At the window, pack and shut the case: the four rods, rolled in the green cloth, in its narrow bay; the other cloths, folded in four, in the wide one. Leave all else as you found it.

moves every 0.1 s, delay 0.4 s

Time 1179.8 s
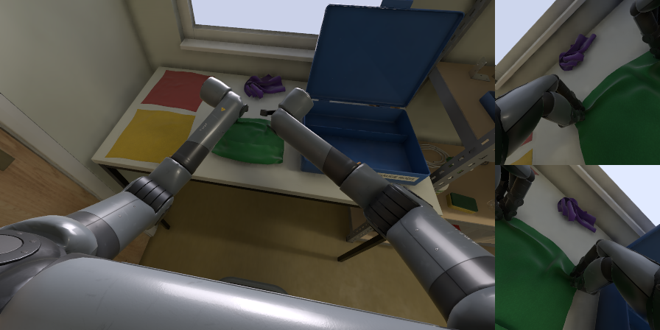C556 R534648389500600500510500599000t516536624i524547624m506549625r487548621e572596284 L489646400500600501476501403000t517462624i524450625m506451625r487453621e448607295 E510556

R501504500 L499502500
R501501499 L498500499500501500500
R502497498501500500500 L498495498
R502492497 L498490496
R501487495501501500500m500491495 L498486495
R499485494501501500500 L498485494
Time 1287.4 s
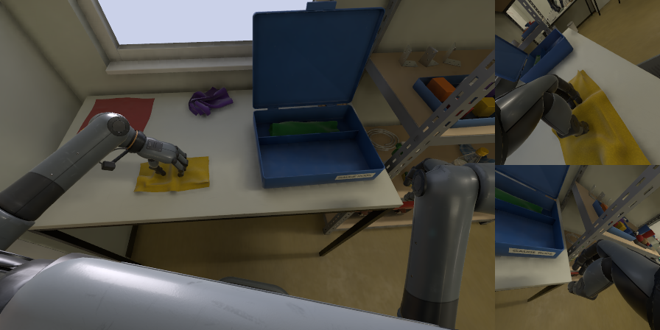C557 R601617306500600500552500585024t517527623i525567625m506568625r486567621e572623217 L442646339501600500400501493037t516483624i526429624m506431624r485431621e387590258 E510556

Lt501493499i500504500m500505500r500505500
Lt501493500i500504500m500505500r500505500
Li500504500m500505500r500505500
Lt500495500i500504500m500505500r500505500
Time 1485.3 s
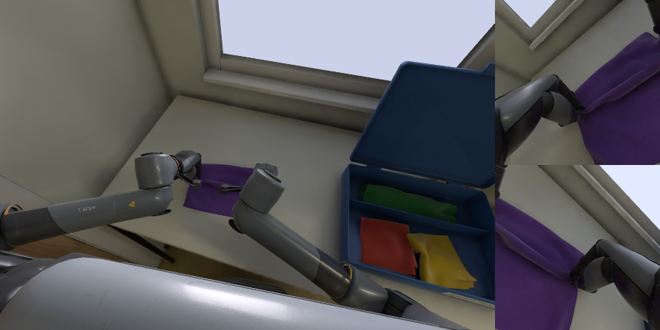C557 R511647323500600500521501598000t516538624i524549625m506550625r487548621e571622241 L461647335500600501478501402000t516463625i524450625m506449625r487452621e382577263 E510556

L499503500
hold
R500504500 L499504500
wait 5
R501501500 L499501500
R500499500 L499498501
R500495501500501499500i499484493 L499495501
R500490500501501499500 L500490501501501500500
R500487500502501500500 L500487501
R500486500502500500500m500491496 L500485502501500500500
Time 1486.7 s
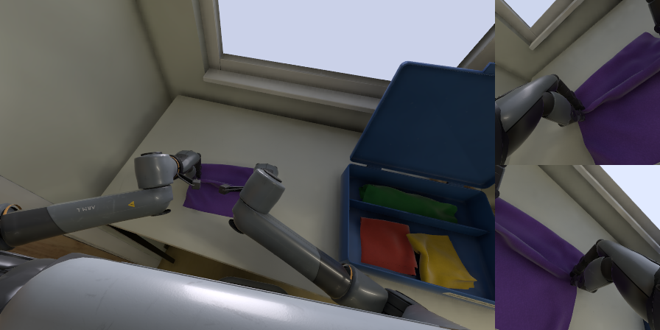C557 R511647323500600499521501598000t515538624i524549624m506550625r487548621e571622241 L461646335500600500478500402000t516463625i524450625m506449625r487452621e382577263 E510556

R501485501502500499500 L501485503502500499500
R501485501503501499500 L501485503503501499500
R501485502503501500500 L501485502503501500500
R501486502503500499500 L501485502503500500500
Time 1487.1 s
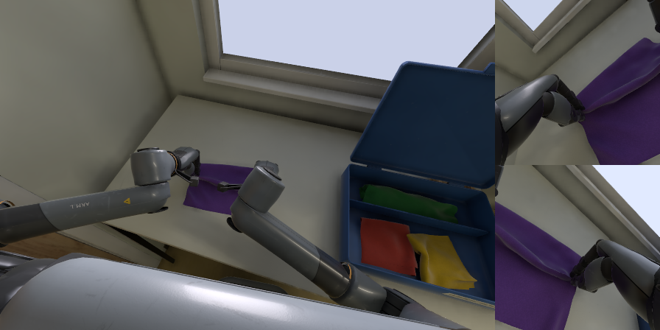C557 R511643323500600501522499597000t515538624i524549624m506550625r487548621e570622242 L461642335500600501477501403000t516463625i524450625m506449625r487452621e381574263 E510556

R501486502503500499500 L501486503503500499500
R501486503504500499500 L501486503504500499500
R501486503504500499500 L501485504504500499500
R501486503503500499500 L501486504503500499500
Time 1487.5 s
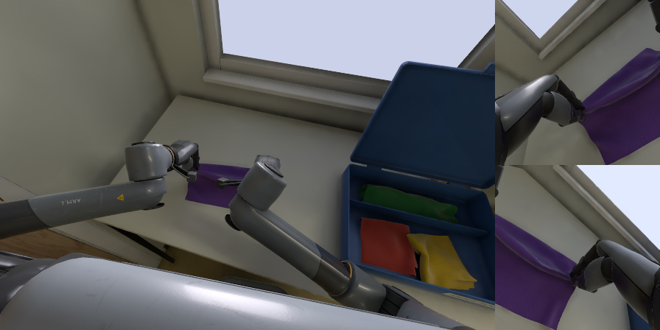C557 R512636324501600505523495597000t515538624i524549624m506549625r487548621e570621243 L461635337501600505477505403000t516463625i524450625m506449625r487453621e380571263 E510556

R501486503503500499500e502498507 L501486504503501499500
R502486504503501499500e502497508 L501486504503501499500
R502487504503501500500 L501486505503500499500
R502486505503500500500 L502487505503500499500e500493503
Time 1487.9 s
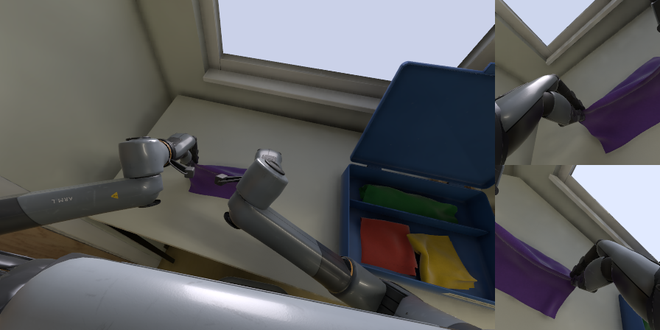C557 R512630325503599510523489597000t515538624i524549624m506549625r487548621e570621245 L462629338502599510477511403000t516463625i524450625m506449625r487452621e379568262 E510556

R502486505503500499500 L502487506504500500500
R502487505503501499500 L503486506504501500500
R502487505503501499500 L503487506503501499500
R502487505503500499500 L502487506503500499500
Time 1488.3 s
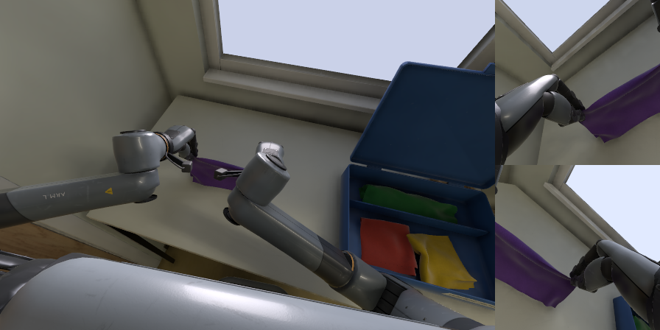C557 R513624327503599515523485596000t515538624i524549624m506549625r487548621e570620247 L462623340504599515476515404000t516463625i524450625m506449625r487452621e378565262 E510556

R502488505503500499500 L502488506503500499500
R502490505503501500500 L503490505
R501493504502501500500 L502493504502501500500
R501495503 L501495503
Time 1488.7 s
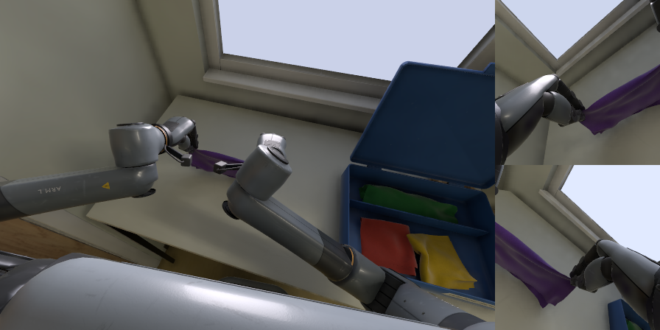C557 R514618330505598519524480595000t515538624i524548624m506549625r487548621e570619250 L463617343505598520476520405000t516463625i524450625m506449625r487453621e378562263 E510556

R501497501501500499500 L500498502
hold
hold
hold
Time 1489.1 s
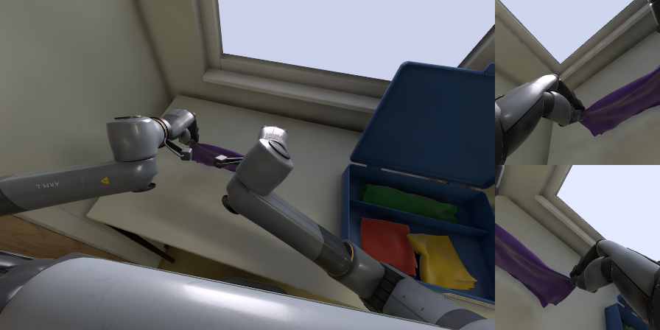C557 R514615332506597522524477594000t515538624i524548624m506549625r487548621e569619252 L464614345506597523475524406000t516463625i524450625m506449625r487452621e378562264 E510556

hold
hold
hold
hold
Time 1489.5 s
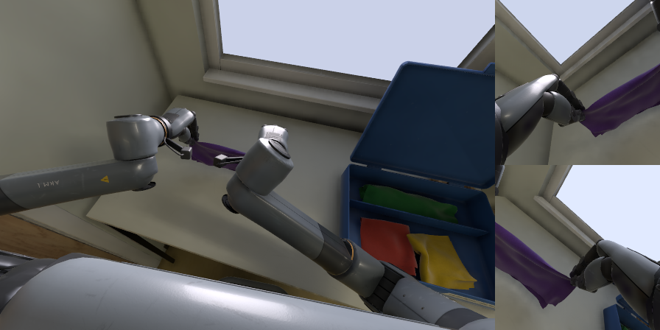C557 R514614332506597523524476594000t515538624i524548624m506549625r487548621e569618253 L464613346506597523475524406000t516463625i524450625m506449625r487452621e378562264 E510556

hold
Le501510497
Le503527491
Le506537488
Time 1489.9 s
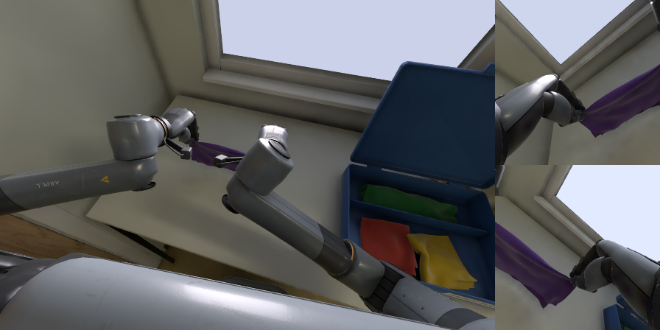C557 R514614332506597523524476594000t515538624i524548624m506549625r487548621e569618253 L464613346506597523475524406000t516463625i524450625m506449625r487453621e378562264 E510556

Le509541487
Le512542487
Le515541487
Le519540487
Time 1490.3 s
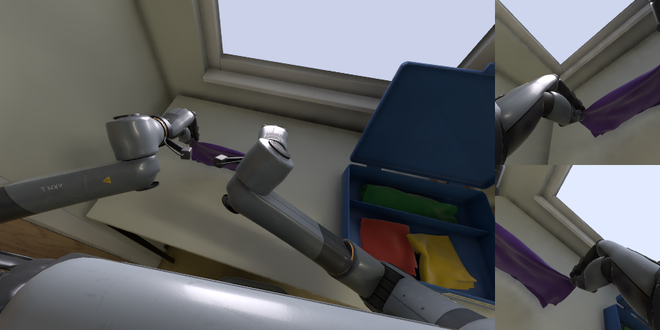C557 R514614332506597523524476594000t515538624i524548624m506549625r487548621e569619253 L464613346506597523475524406000t516463625i524450625m506449625r487453621e379567263 E510556

Le522540487
L501500499e525538487
Le528536488
Le531534488
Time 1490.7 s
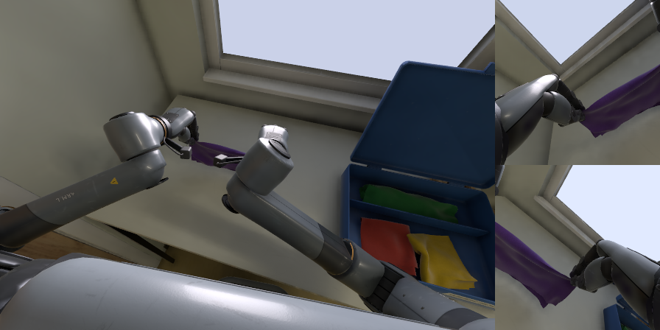C557 R514614332506597523524476594000t515538624i524548624m506549625r487548621e569618253 L464613346506597523475524406000t516463625i524450625m506449625r487453621e384584257 E510556

Le534532489
Le536530490
Le539528491
Le541524492
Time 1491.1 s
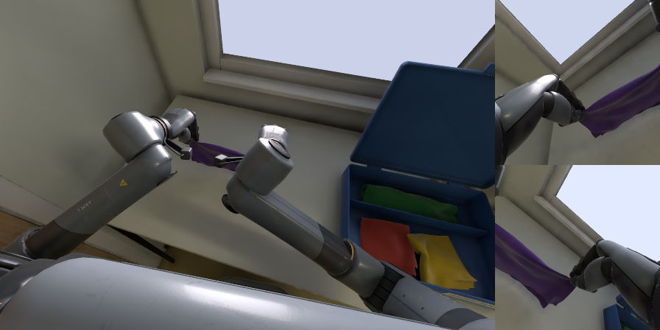C557 R514614332506597523524476594000t515538624i524548624m506549625r487548621e569618253 L464613346506597523475524406000t516463625i524450625m506449625r487453621e394601251 E510556

Le543521492
Le544518493
L501500499e541514494
R500500497 L501500498e524507496
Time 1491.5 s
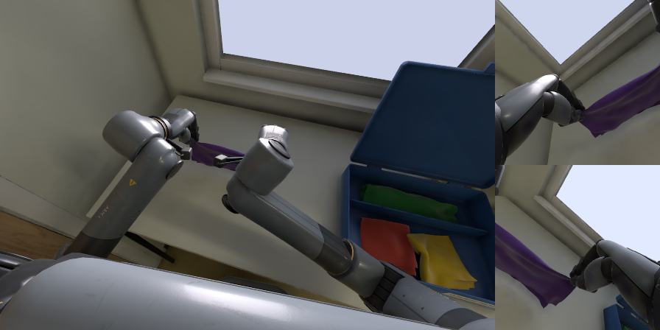C557 R514614332507597523524476594000t515538624i524548624m506549625r487548621e569618253 L464613346506597523475524406000t516463625i524450625m506449625r487453621e410614246 E510556

R501500495500500501500 L501500495499500500500
R501501492499500501500 L501500492
R501501489 L502500489499500500500e504500492
R501501487498500500500 L503500488498500500500e520503490
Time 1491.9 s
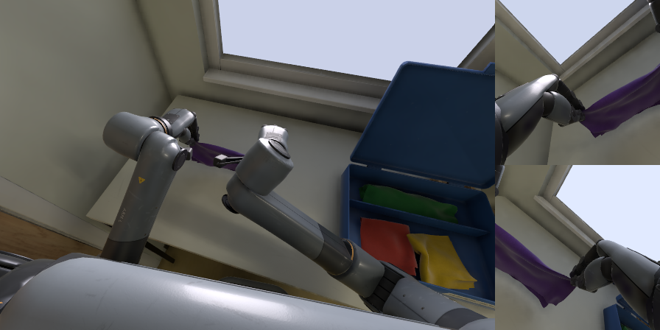C557 R514614332506597523524476594000t515538624i524548624m506549625r487548621e569618253 L464613345506597523475524406000t516463625i524450625m506449625r487453621e428622243 E510556

R501501487497500501500 L503501488497500500500e555506489
R500503488496500502500 L502503488495500501500e564505491
R500505488495501502500 L501506488494501502500e542500495
R498509490494501501500 L499510492493501502500e510500499
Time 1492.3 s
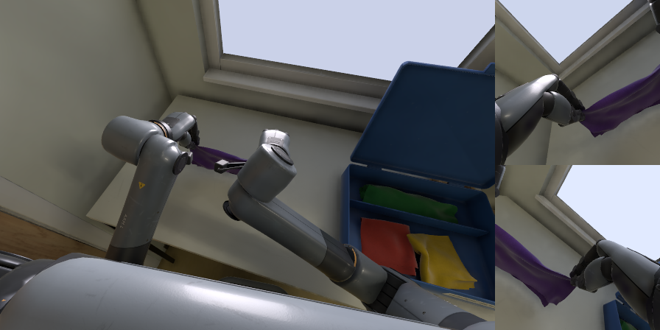C557 R515614328506597522524478594000t515538624i524548624m506549625r487548621e570619251 L465613342506597522475523406000t516463625i524450625m506449625r487453621e431623240 E510556

R497512493493501501500 L497513496493501502500e488501502
R498514499494501501500 L498514501494500502500e478501505
R501514505495500501500 L502513505496500501500e477501508
R504513508496500501500 L504512509497500501500e477500511
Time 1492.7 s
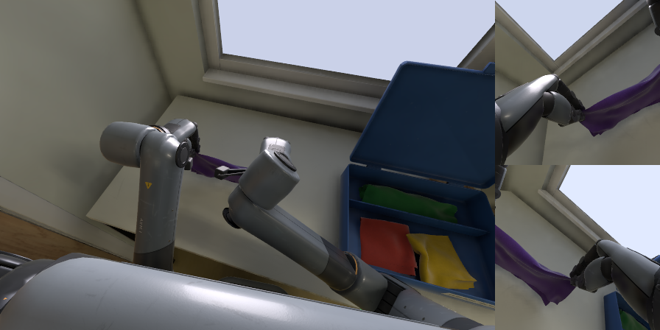C557 R514616322503599515525484595000t515538624i524548624m506549625r487548621e569620248 L465615336505599515474516405000t516463625i524450625m506449625r487453621e450624236 E510556

R504511510497500501500 L504511511497500500500e478499513
R503510511498500501500 L503511511497500500500e479498513
R503510512498500501500 L502510511498500501500e479497513
R504511512498500501500e506497507 L503510511498500501500e480496513
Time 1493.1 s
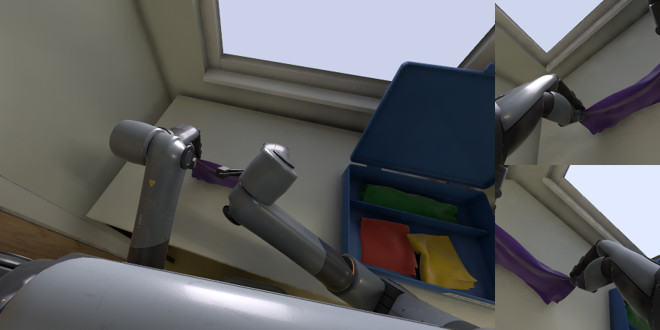C557 R515622322502600508526492596000t515538624i524548624m506549625r487548621e568621246 L465621337502600508473508404000t516463625i524450625m506449625r487453621e444624238 E510556

R503511511498500501500e508496509 L504511511498500500500e487497512
R504511511497500500500 L504512511498500500500
R504510510497500501500e505497507 L503511510498500501500
R503511510498500501500e507496507 L503511510498500501500
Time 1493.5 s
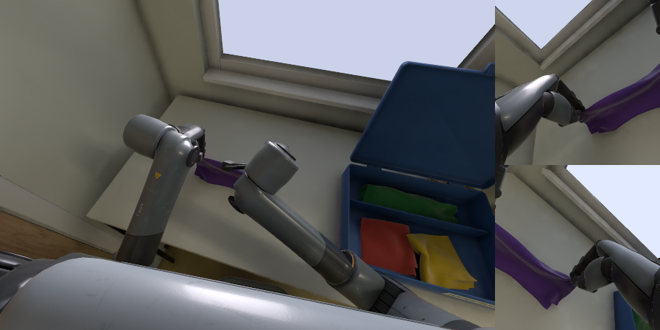C557 R516627327500600503526497597000t515538624i524548624m506549625r487548621e568621247 L467626342501600503473503404000t516463625i524450625m506449625r487453621e435624244 E510556

R503511511498500501500 L503511510498500500500
R503511511 L503511510498500500500
R503511511498500501500 L503511510497500501500
R503511510497500500500 L503511511
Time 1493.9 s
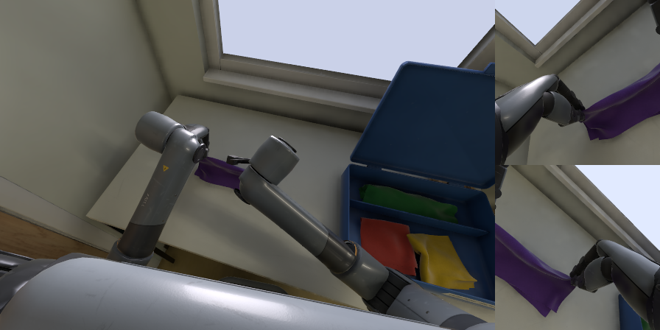C557 R517632331499600499526501597000t515538624i524548624m506549625r487548621e571619250 L468631346500600499473499404000t516463625i524450625m506449625r487453621e432623249 E510556

R503511510498500500500 L503511511498500501500
R503512510498500501500 L503511510498500501500
R503512510498500501500 L503511510498500500500
R503510510498500501500 L503510509498500500500
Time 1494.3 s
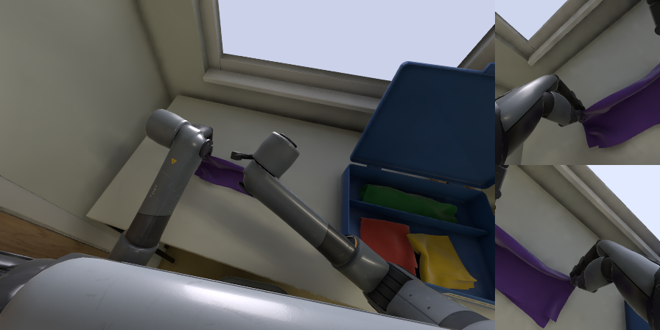C557 R519637336498600495526505596000t515538624i524549624m506549625r487548621e572618252 L470636351499600495473495404000t516463625i524450625m506449625r487453621e433623253 E510556

R503509508498500501500 L502509508498500501500
R502507506 L502507506498500501500
R501505504499500500500 L502505504
R501503503i499484493 L501503502
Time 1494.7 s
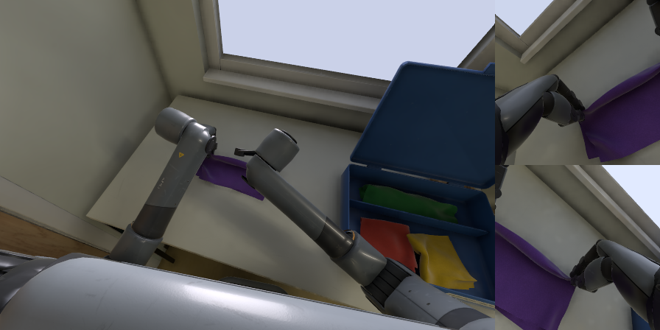C557 R520642340498600492526508596000t515538624i524549624m506549625r487548621e571618254 L471641355499600492473492404000t516463625i524450625m506449625r487453621e434622258 E510556

hold
hold
hold
Rt504523490i499489495m500495496r500503500 Lt504474489i499513494m500506496r500497500
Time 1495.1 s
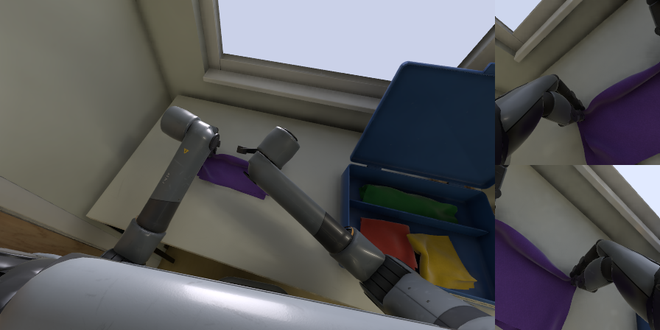C557 R521645343497599490526511596000t515538624i524548624m506549625r487548621e571617255 L472644357498599490473489404000t516463625i524450625m506449625r487453621e435622261 E510556

Rt503507496i500505501m500506499r499508500 Lt502491495i500499499m500495498r499492500
Rt502491500i501515501m500516500r498518501 Lt501508499i501486500m500485500r498483500
Rt502486500i502518500m500514500r499515500 Lt501513499i502484500m500488499r499486500
Rt501483501i502516499m500514500r499508499 Lt501516500i502482499m500486500r499492499
Rt500491500i501509499m500507500r499506499 Lt500509500i501492500m500493500r499493500
Rt500498500i500502500m500503500 Lt500503500i500498500
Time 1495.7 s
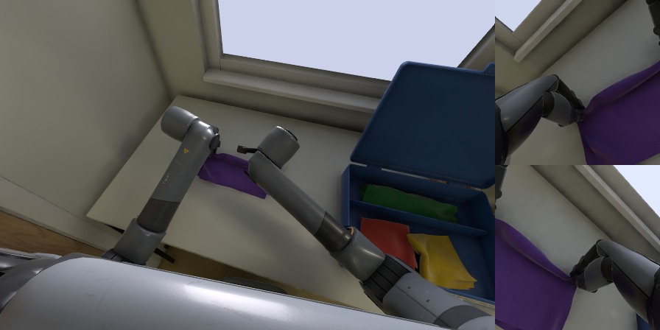C557 R521645343497599490526511596000t515539623i524550625m506551624r487550621e571617256 L472644358498599490473490404000t516462624i524448625m506448625r487450621e435622261 E510556

Lt500499500
hold
hold
hold
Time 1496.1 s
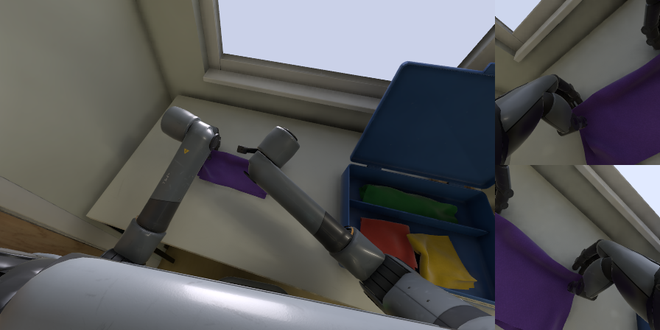C557 R521645343497599490526511596027t517524624i525569624m506568624r486565620e571617256 L472644358498599490473490404027t517475623i526431624m506432624r486436621e435622261 E510556

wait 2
R500496500t500497500i500504500m500503500r500503500 L500498501t499505500i500496500m500496500r500495500
R501492500t500491500i501509500m500509500r499509500 L500495501t499507500i501493500m500493500r499493500
R502487501t500487500i501512500m500513500r499512500 L500491501m500494500
R502484500500499500500m500510500r499510500 L499489501
R501481499501495500500 L498487501
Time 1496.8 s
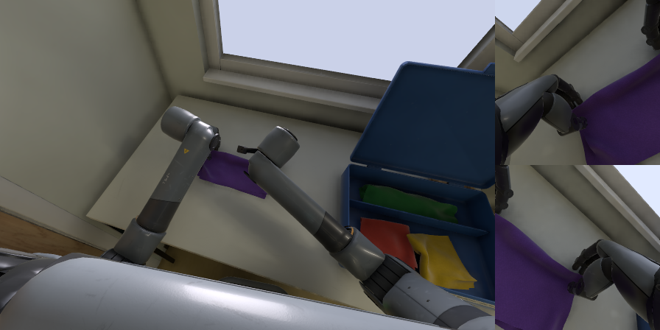C557 R521645343497599490526511596026t517526624i525568625m506568624r486568621e571617256 L472644358498599490473490404026t517474623i525432625m506431625r486432621e435622261 E510556

R499480497502491500500i500502500 L497485501
R498483496503487500500 L494485499501500499500
R497487495503485499500 L491487497503501499500
R497491494503484499500e516497498 L489489496504501499500
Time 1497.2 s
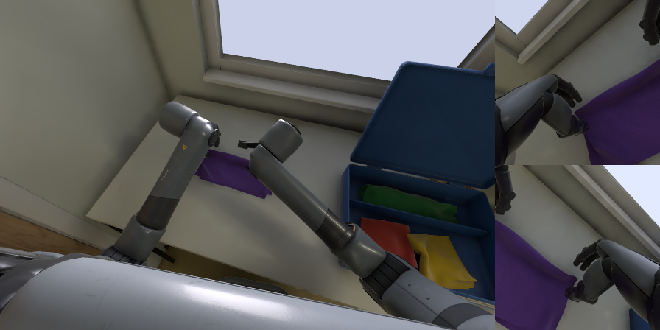C557 R521639343497599490524510596050t517514624i527580625m506580624r484580621e570617257 L471640358498599490473490404040t516481623i526425625m506425625r485425621e435622262 E510556

R497492495504484500500 L487491495505501499500
R498493495504484500500 L487492495505501499500
R499494495503484500500 L487492495505500498500
R499496495503484501500 L486493494505500498500
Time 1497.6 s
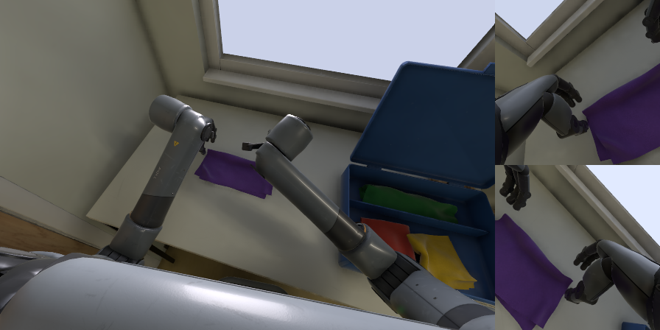C557 R520632341500600494505506600052t517512624i527581625m506581624r484581621e574616257 L468634358499600493472493404040t516481623i526425625m506425625r485425621e434621263 E510556

R499497495503484501500 L486494494505500499500
R499497494502484501500 L486493494505500499500
R499497494502484501500 L487493494506501498500
R500497495503484501500 L486494493506500498500
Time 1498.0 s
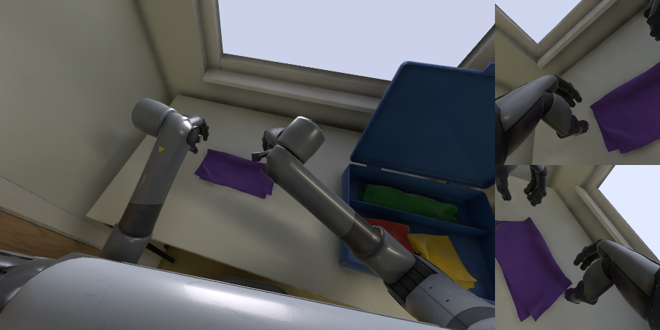C557 R520629339500600500480500598052t517512624i527581625m506581624r484581621e581614255 L463630356501600501472501404040t516481623i526425625m506425625r485425621e431622257 E510556

R500497495503484502500 L486494493505500499500
R501498495502484502500 L486494493505500499500
R501498495502484502500 L486495493505500498500
R501498495502484502500 L486495493505500498500
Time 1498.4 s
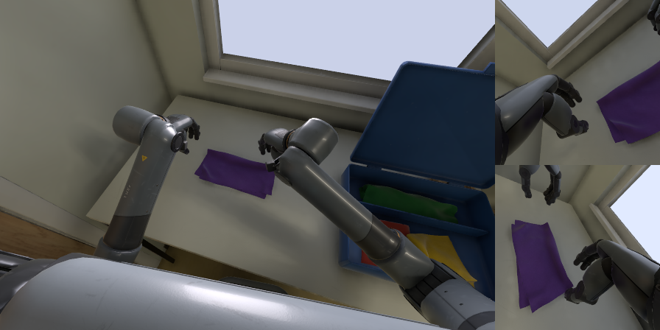C557 R519628337499600504457496590052t517512624i527581625m506581624r484581621e587613253 L457627353503600509471510405040t516481623i526425625m506425625r485425621e428622250 E510556

R501498495502483502500 L486495493505500498500
R502498495502483502500 L486495492506500499500
R502499495501484502500 L486496492506500499500
R502500495501486502500 L488497492505500498500
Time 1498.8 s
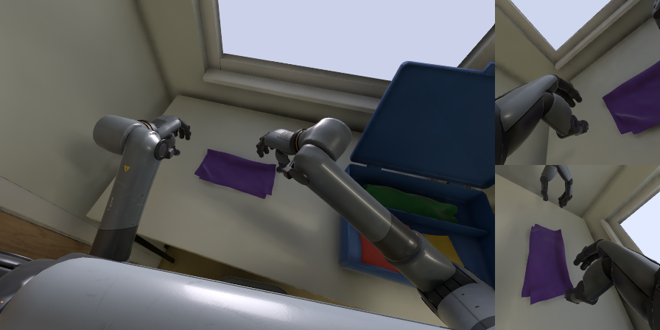C557 R519627335495600507437492577052t517512624i527581625m506581624r484581621e593610251 L451625351506598517472518406040t516481623i526425625m506425625r485425621e426621243 E510556

R502500496501488502500 L489498493504500498500
R501500497500491501500 L492498495503500499500
R501500499500493501500 L495499497502500500500
L497500499
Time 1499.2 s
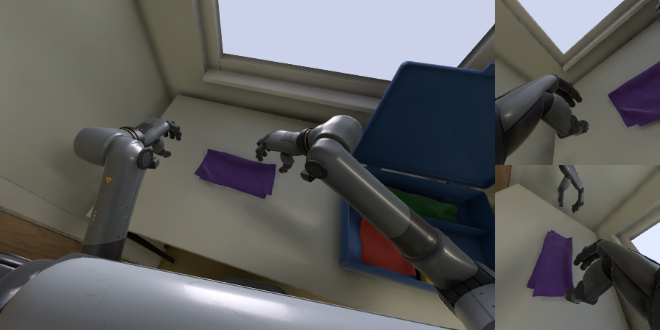C557 R519627333490599507420488559052t517512624i527581625m506581624r484581621e599606251 L445623348508596525472526408040t516481623i526425625m506425625r485425621e425620235 E510556

R500499500
L500500500
hold
hold
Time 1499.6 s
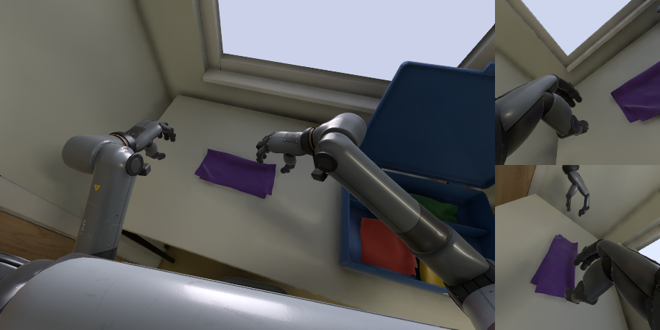C557 R520627332488599507413486548052t517512624i527581625m506581624r484581621e602604251 L442622346509595529472531409040t516481623i526425625m506425625r485425621e424619229 E510556

R496500500500499500500
R492501501500498499500
R487502503499497498500
R483502504499496498500
R479503505499495498500
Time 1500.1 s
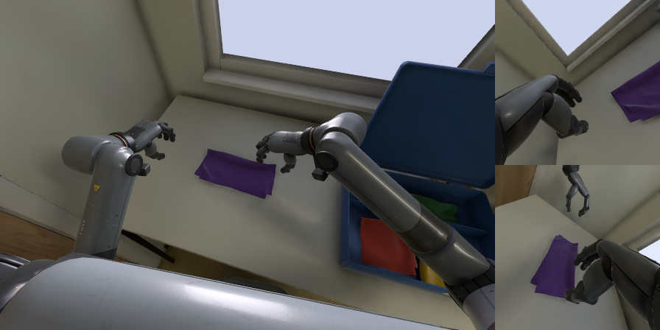C557 R520627332488599507413486548052t517512624i527581625m506581624r484581621e602604251 L442622346509595529472530409040t516481623i526425625m506425625r485425621e424619229 E510556

R477506505499495498500
R477508505499495498500
R477509504499495498500
R477510504499496497500
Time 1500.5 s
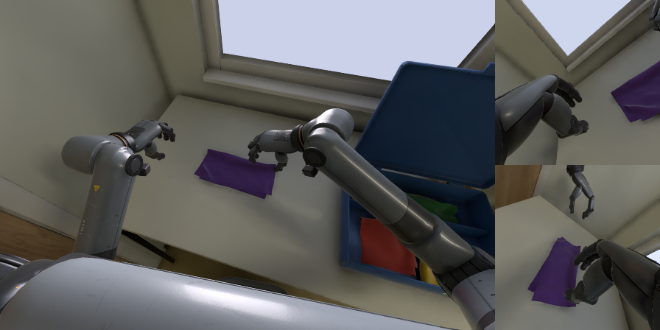C557 R514628333490599505410489543052t517512624i527581625m506581624r484581621e599604256 L442622346509595529472530409040t516481623i526425625m506425625r485425621e424619229 E510556

R478511505499496497500
R480513505499497497500
R481515504499498497500
R485516503500498498500
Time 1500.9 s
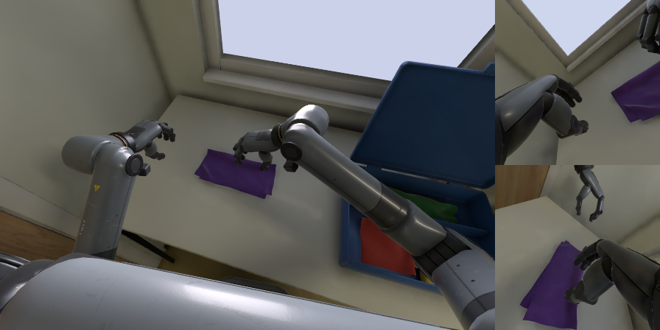C557 R504631335493600502407493536052t517512624i527581625m506581624r484581621e592603264 L442622346509595529472530409040t516481623i526425625m506425625r485425621e424619229 E510556

R489515502500499499500
R492512502500499499500
R495508501500500499500
R497504500500500499500
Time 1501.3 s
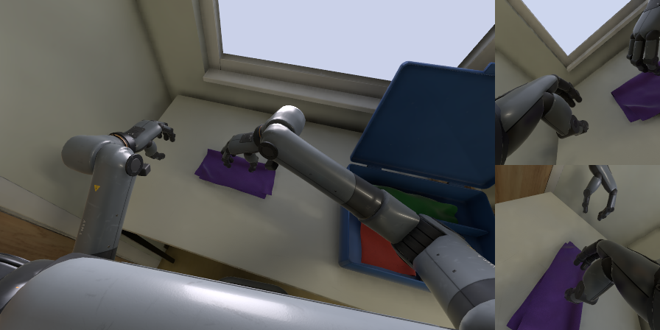C557 R495637337498600500405498532052t517512624i527581625m506581624r484581621e585603271 L442622346509595529472530409040t516481623i526425625m506425625r485425621e424619229 E510556

hold
hold
hold
hold
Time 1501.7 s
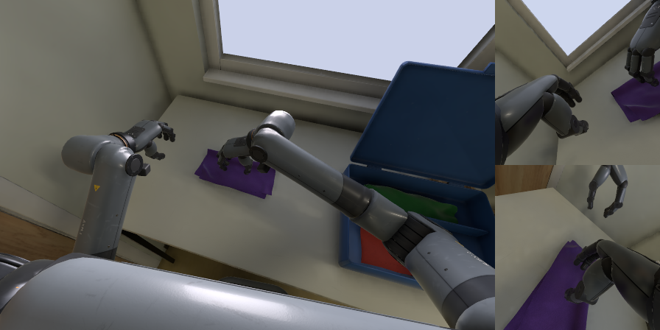C557 R492642338499600500405499531052t517512624i527581625m506581624r484581621e581604272 L442622346509595529472530409040t516481623i526425625m506425625r485425621e424619229 E510556

R500502500
R500504500
R500506500
R500507500
R500508500500500501500
R500508501
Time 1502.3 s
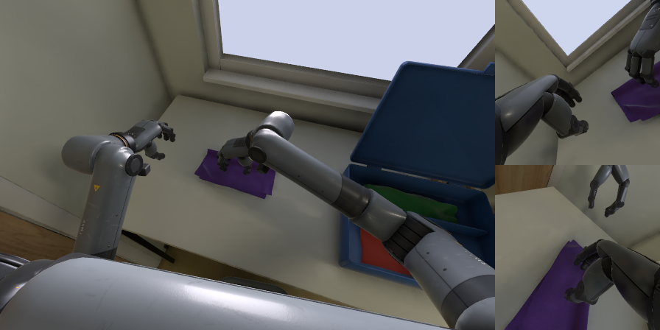C557 R492642338500600500405500531052t517512624i527581625m506581624r484581621e581604272 L442622346509595529472530409040t516481623i526425625m506425625r485425621e424619229 E510556

R501506500
R500504500
R500503500
R500501500
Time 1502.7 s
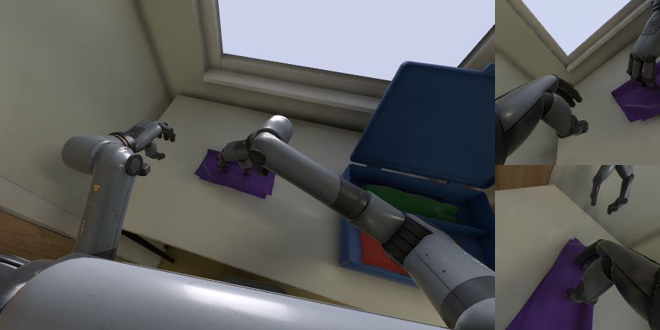C557 R492646338499600500405499531052t517512624i527581625m506581624r484581621e580604272 L442622346509595529472530409040t516481623i526425625m506425625r485425621e424619229 E510556

hold
hold
hold
R500501500
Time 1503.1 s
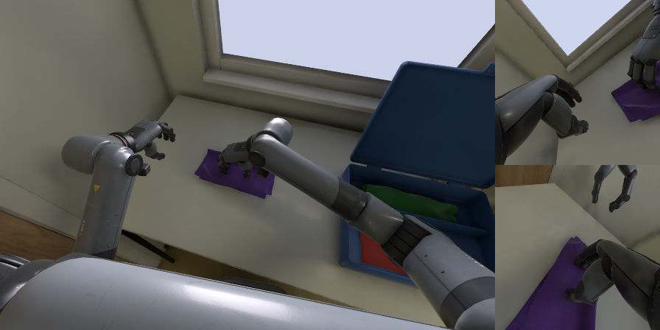C557 R492648338499600500405499531052t517512624i527581625m506581624r484581621e580605271 L442622346509595529472530409040t516481623i526425625m506425625r485425621e424619229 E510556

R500502500t499501500
R500503500
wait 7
R500504500500500500500
hold
R501503500
Rm500500501
hold
hold
Rt500502500
Rm500501500
hold
hold
Rt500504500i500497500m500496500r500497500
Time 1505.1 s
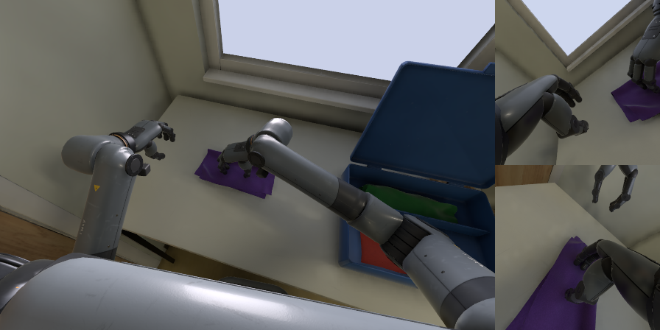C557 R492648338499600500405499531052t517512624i527581625m506581625r484581621e580605271 L442622346509595529472531409040t516481623i526425625m506425625r485425621e424619229 E510556

Rt500505500i500495500m500495500r500495500
R500504500m500495500
Rt500505500i500495500m500495500r500495500
Ri499495500m500495500r500495500
R500503500i499495500m500495500
Rt501505500i499494500m500495500r500496500
Ri499494500m500495500r500496500
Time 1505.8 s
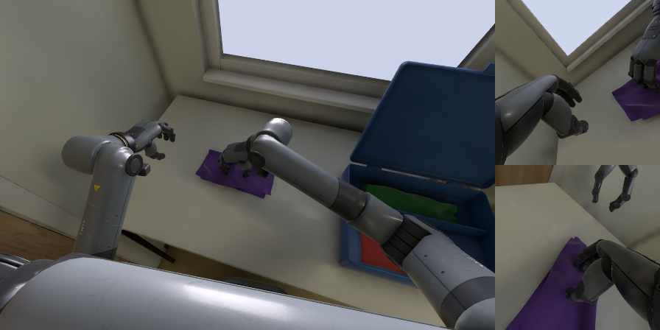C557 R492648338499600500405499531045t516515624i526577625m506577625r485577621e580605272 L442622346509595529472531409040t516481623i526425625m506425625r485425621e424619229 E510556

Rt500505500i499494500m500495500r500496500
Rt500505500i499494500m500495500r500496500
Rt500505500i499494500m500495500r500496500
Rt500505500i499494500m500495500r500496500
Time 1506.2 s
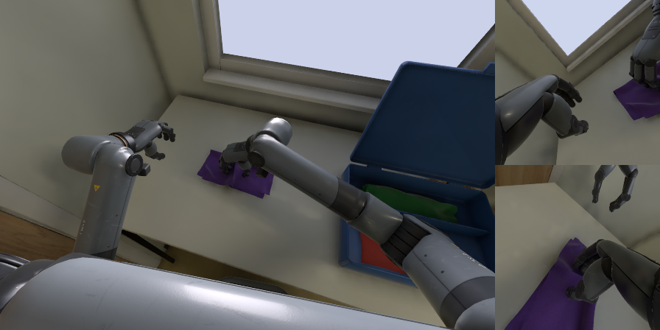C557 R492648338500600500405500531037t516517624i526571625m506571625r485572621e580605272 L442622346509595529472531409040t516481623i526425625m506425625r485425621e424619229 E510556

R501504500t501506500i499494500m500495500r500496500
Rt501506500i499493500m500495500r500496500
Rt500506500i499493500m500495500r500496500
Rt500506500i499493500m500495500r500496500
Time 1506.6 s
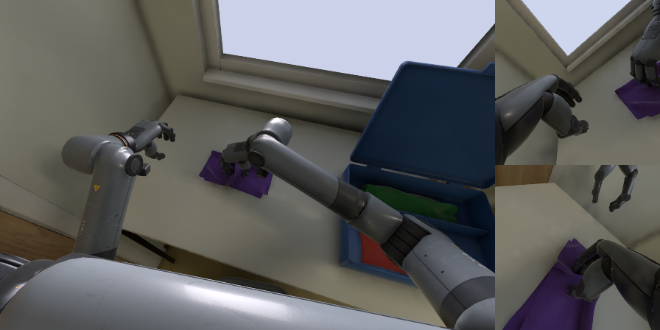C557 R492648338499600500405499531026t516521624i525564625m506565625r486567621e580605272 L442622346509595529472531409040t516481623i526425625m506425625r485425621e424619229 E510556

R500503500t500507500i499492499m500495500r500496500
Rt500507500i499492499m500495500r500496500
Rt500507500m500495500r500496500
Rt500507500m500495500r500496500
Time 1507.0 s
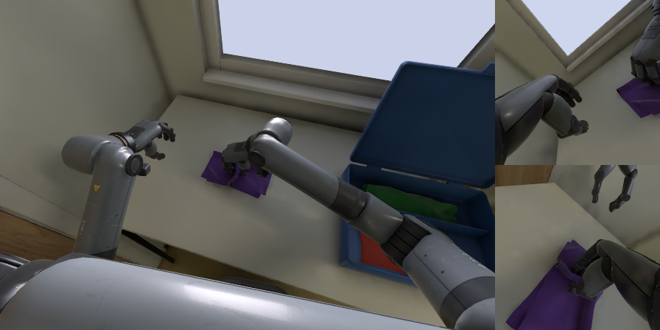C557 R492648338499600500405499531015t517526624i524556625m506559625r486562621e580605272 L442622346509595529472531409040t516481623i526425625m506425625r485425621e424619229 E510556

Rt501503499m500494499r500495500
R501504500t501506498i500497499m500499499r501494500
R501504500t502517495i499491497m500497498r501492500
Rt503527491i499486494m500495497
